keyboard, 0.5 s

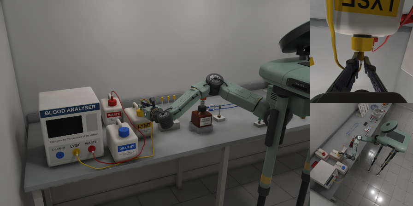R -72 573 1412, -50 5 86, -86 4 -50, 12. Base. Camera 1565, 0 37 93, 100 0 0

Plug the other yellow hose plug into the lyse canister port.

> d1 r4 s1 i1 j1 x12
